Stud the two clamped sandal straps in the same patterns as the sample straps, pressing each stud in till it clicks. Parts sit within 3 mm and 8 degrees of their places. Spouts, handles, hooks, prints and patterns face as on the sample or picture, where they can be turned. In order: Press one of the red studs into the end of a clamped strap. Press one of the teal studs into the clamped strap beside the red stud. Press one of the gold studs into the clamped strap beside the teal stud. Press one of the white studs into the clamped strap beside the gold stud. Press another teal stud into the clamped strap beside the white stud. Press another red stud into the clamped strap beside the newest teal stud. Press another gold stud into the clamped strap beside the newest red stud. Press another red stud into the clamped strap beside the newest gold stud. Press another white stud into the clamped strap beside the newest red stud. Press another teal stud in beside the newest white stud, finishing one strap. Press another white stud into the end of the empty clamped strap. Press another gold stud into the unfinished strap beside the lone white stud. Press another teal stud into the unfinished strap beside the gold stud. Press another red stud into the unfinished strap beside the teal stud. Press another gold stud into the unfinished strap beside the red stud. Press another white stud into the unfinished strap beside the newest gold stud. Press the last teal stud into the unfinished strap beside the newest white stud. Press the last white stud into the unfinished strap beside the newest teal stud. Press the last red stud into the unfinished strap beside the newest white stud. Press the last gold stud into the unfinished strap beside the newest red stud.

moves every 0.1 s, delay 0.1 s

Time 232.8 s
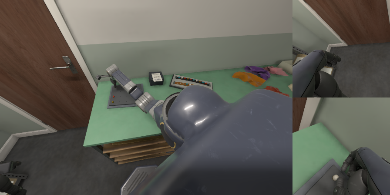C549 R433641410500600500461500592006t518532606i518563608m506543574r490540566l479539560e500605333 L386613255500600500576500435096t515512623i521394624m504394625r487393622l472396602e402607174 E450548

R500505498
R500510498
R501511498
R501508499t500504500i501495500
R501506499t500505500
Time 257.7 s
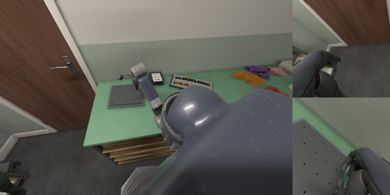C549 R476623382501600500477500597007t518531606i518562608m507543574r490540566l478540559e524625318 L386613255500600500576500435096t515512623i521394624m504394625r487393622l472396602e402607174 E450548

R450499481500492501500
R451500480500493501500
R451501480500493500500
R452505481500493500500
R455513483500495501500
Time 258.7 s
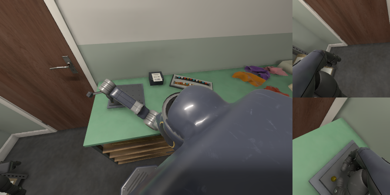C549 R436640368500600500461500592007t518531606i518562608m507544574r490540566l478540559e511624316 L386613255500600500576500435096t515512623i521394624m504394625r487393622l472396602e402607174 E450548

hold
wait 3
R501499500
R502499500
hold
hold
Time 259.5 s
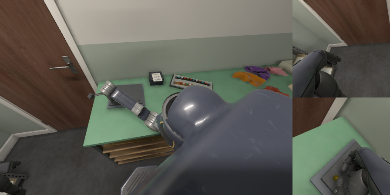C549 R437640368500600500461500592007t518531606i518562608m507544574r490540566l478540559e512625316 L386613255500600500576500435096t515512623i521394624m504394625r487393622l472396602e402607174 E450548

R501500500
hold
R501500500
R501505500
R502510499
R502510499
R501509500t500504500i500496500
R501506500i500495500
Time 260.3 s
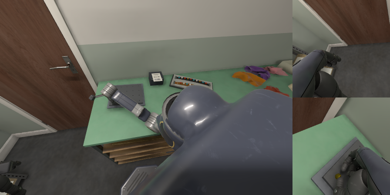C549 R437645368500600500461500592005t518532606i518561608m507543574r490540566l478540559e513626314 L386613255500600500576500435096t515512623i521394624m504394625r487393622l472396602e402607174 E450548

Rt500504500i500495500
R501500499t500501500i501495500
Rt500500499i500498499
Rt501502498i501497498m500500498r500501498l501500499
R501501500m500500497r500500497l501500498
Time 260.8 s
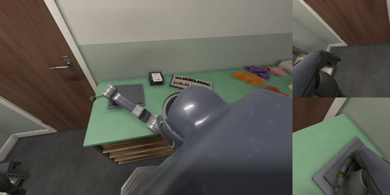C549 R437646368500600500461500592002t518534606i518557608m507544573r490540566l479540559e513626314 L386613255500600500576500435096t515512623i521394624m504394625r487393622l472396602e402607174 E450548

Rt501504498i501496498m500500497r500500497l500500497
Rm500500497r500500497
R500499500t500505498m500500497l500500498
R500491500i501495498m500500497r500501497l501501498
R502481500
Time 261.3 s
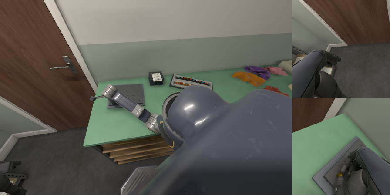C549 R437644368500600500461500592002t518534606i519557608m507544568r490541561l479540555e513626314 L386613255500600500576500435096t515512623i521394624m504394625r487393622l472396602e402607174 E450548

R505467501500502500500t501507497i501493497m500500497r500501497l500501498
R509457503500505500500
R521458508500507500500t501508496m500500497r500501497l500500498e497488517
R533467512500507500500e506492513
R543481516500507500500i501493496m500501498l500501498e514499505
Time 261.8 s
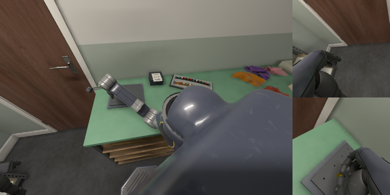C549 R444626371500600500469500595001t518534606i519557608m507544564r490542557l478541553e512621321 L386613255500600500576500435096t515512623i521394624m504394625r487393622l472396602e403607174 E450548

R548493518499507500500r499501499
R550498519499508500500
R549499520500508500500
R549500519500508499500
R549500519500508499500
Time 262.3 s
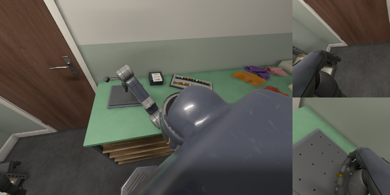C549 R473623382500600500484500599002t518534606i519557608m507545563r490543556l478542551e521624319 L386613255500600500576500435096t515512623i521394624m504394625r487393622l472396602e402607174 E450548

R549500519500509500500
R549499519501509500500e516501498
R550499519501509500500e516500500
R550500519500509500500e514499501
R549499519500509500500
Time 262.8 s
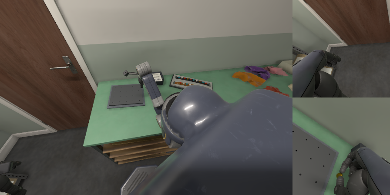C549 R497623392499600500500500600002t518534606i519557608m507545563r490543556l478542551e530624318 L386613255500600500576500435096t515512623i521394624m504394625r487393622l472396602e402607174 E450548

R549499519500509499500
R549500519500509499500
R549499519501508500500
R549499518501508500500
R549499518500508500500
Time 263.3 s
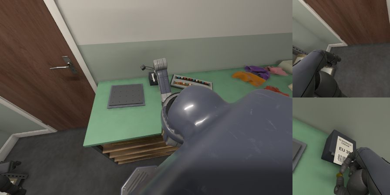C549 R527623404500600500518500598002t518534606i519557608m507545563r490543556l478542551e536622320 L386613255500600500576500435096t515512623i521394624m504394625r487393622l472396602e402607174 E450548

R549499519500508500500e516490509
R549499519501508499500
R549499518501508499500
R549500518500507500500
R548504518500506500500
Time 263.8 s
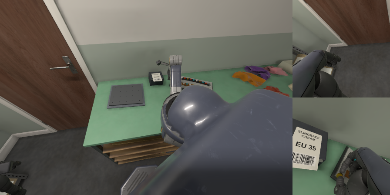C549 R552623414500600500531500595002t518534606i519557608m507545563r490543556l478542551e544615326 L386613255500600500576500435096t515512623i521394624m504394625r487393622l472396602e402607174 E450548

R545510517501506500500
R536521513
R525531509
R513529504
R503521500
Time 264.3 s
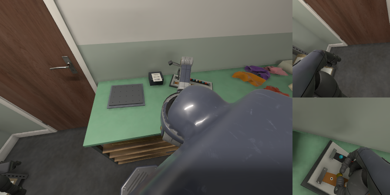C549 R572636422499600500537501593002t518534606i519557608m507545563r490543556l478542551e548613327 L386613255500600500576500435096t515512623i521394624m504394625r487393622l472396602e402607174 E450548

R500511498
hold
hold
hold
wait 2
R499499499
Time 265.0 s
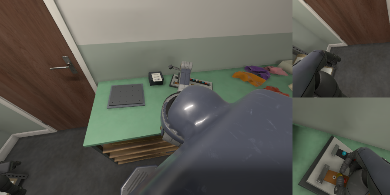C549 R572639422500600500537500593002t518534606i519557608m507545563r490543556l478542551e547614326 L386613255500600500576500435096t515512623i521394624m504394625r487393622l472396602e402607174 E450548

hold
R499499498
hold
hold
hold
R501501500
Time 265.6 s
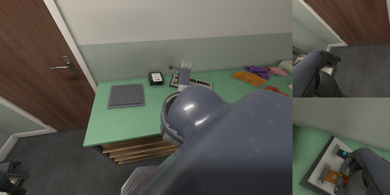C549 R572639422500600500537500593002t518534606i519557608m507545563r490543556l478542551e547614326 L386613255500600500576500435096t515512623i521394624m504394625r487393622l472396602e402607174 E450548

R501504501
R501506500
R500506499
R500505498
R500503499
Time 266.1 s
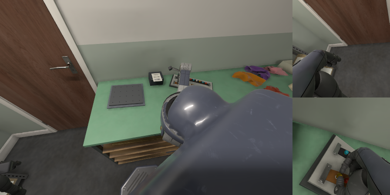C549 R572642422500600500537500593002t518534606i519557608m507545563r490543556l478542551e547615325 L386613255500600500576500435096t515512623i521394624m504394625r487393622l472396602e402607174 E450548

R500501499
hold
hold
R500500499t502510495i501491494
R500501499t503517491i503485490m500500501r500500501l501499501
R501502499t503522486i504480486
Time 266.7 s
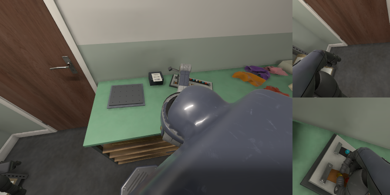C549 R572643422500600500537500593002t518534606i518557608m507545563r490543556l478542551e547615325 L386613255500600500576500435096t515512623i521394624m504394625r487393622l472396602e402607174 E450548

R501502499t503523486r500501500
R500503499t503523485m500500499l500501499
R500506499
R500508499i504480485r500500499
R500511499
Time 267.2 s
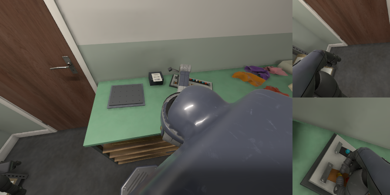C549 R572643423500600501537499593002t518534607i519557608m507545563r490543556l478542551e547615326 L386613256500600500576500435096t515512623i521394624m504394625r487393622l472396602e402607175 E450548

R500513499
R500515499
hold
hold
hold
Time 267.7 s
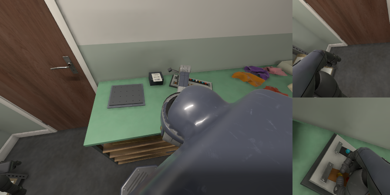C549 R572644423500600502537498593002t518534606i519557608m507545563r490543556l478542551e547616326 L386613256501600500576500435096t515512623i521394624m504394625r487393622l472396602e402607175 E450548

R501510500t501512494i502488494
R501505500t500501500i500499500e503499499
R500501500t500498500i500501500e504499500
R501496499t500497501i500503500
R501486499t501496500i500504500
R502474498t500498500i499504500m500499502r500499502l500499501
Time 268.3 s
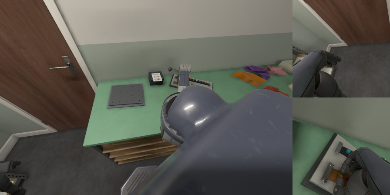C549 R572641422500600500537500593006t518531607i519559608m507545563r490543556l478542551e548614325 L386613255500600500576500435096t515512623i521394624m504394625r487393622l472396602e402606174 E450548

R506463495t499491500i499511500m500499506r500498503l501498503
R513457491t497486502i498517500m500498507r500497504l501498506
R523459486t497489501m500500506r500499506l500499503
R532465481t498494500m500500505r500500504l500500502
R538471478t499498499m500501504r500500504l500500502
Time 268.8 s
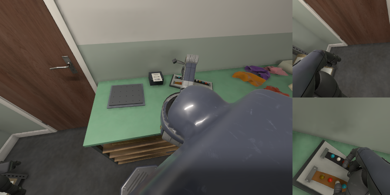C549 R580622418500600500537500593028t516517608i517577608m507543571r490540562l478540556e554609328 L386613255500600500576500435096t515512623i521394624m504394625r487393622l472396602e402606174 E450548

R539475476t500499499
R540476476r500500502
R540477476t501500500l501500502
R538478477r500500501e522486495
R535479479
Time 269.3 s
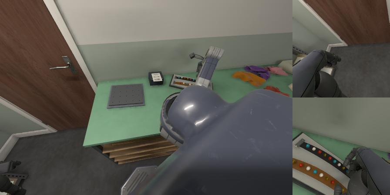C549 R604608404500600500537500593030t516516607i516578608m507544574r490541566l479540559e565602326 L386613255500600500576500435096t515512623i521394624m504394625r487393622l472396602e402607174 E450548

R526484484l500499501
R516490490
R508495494
hold
hold
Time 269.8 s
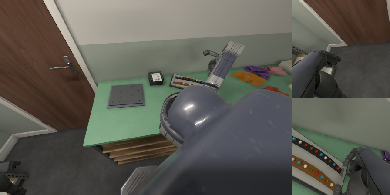C549 R612603399500600500537500593030t516516607i516578608m507544574r490540566l478539560e569598325 L386613256500600500576500435096t515512623i521394624m504394625r487393622l472396602e402607174 E450548

hold
hold
hold
hold
hold
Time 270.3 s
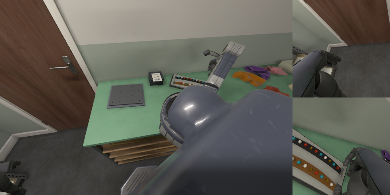C549 R612603399500600500537500593030t516516607i516578608m507544574r490540566l478539560e569599325 L386613255500600500576500435096t515512623i521394624m504394625r487393622l472396602e402607174 E450548

hold
hold
hold
hold
hold
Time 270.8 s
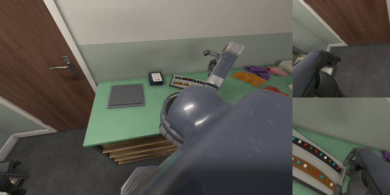C549 R612603399500600500537500593030t516516607i516578608m507544574r490540566l478539560e569599325 L386613255500600500576500435096t515512623i521394624m504394625r487393622l472396602e402607174 E450548

done
